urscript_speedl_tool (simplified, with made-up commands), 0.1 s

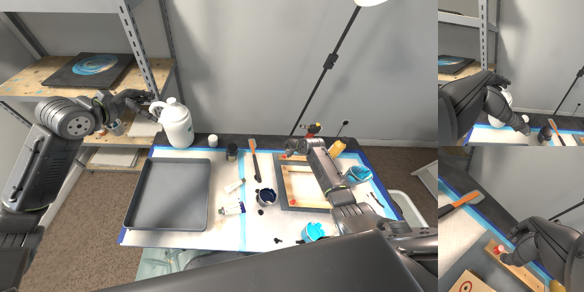R 349 677 479, 0 100 0, 1 0 100, 29, tips 12 19 105, 20 60 105, 5 61 105, -8 34 56, -18 33 50. L -195 314 387, 72 63 30, 29 11 -95, 81, tips 13 10 103, 18 -89 104, 3 -89 105, -11 -90 102, -24 -88 86. Base. Head -10 53. Camera 753, 0 79 61, 100 0 0

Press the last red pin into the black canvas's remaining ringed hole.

right: speedl(in_tool([0.000, 0.000, 0.000, 0.00, 0.00, 0.00]), a=5)
right: rq_move(163)
right: set_thumb([0.000, 0.000, 0.000])
right: set_index([0.000, 0.000, 0.000])
right: set_middle([0.000, 0.000, 0.000])
right: set_ring([0.000, 0.000, 0.000])
right: set_little([0.000, 0.000, 0.000])
left: speedl(in_tool([0.000, 0.000, 0.000, 0.00, 0.00, 0.00]), a=5)
left: rq_move(0)
left: set_thumb([0.000, 0.000, 0.000])
left: set_index([0.000, 0.000, 0.000])
left: set_middle([0.000, 0.000, 0.000])
left: set_ring([0.000, 0.000, 0.000])
left: set_little([0.000, 0.000, 0.000])
set_base([0.000, 0.000, 0.00])
set_head([0.00, 0.00])
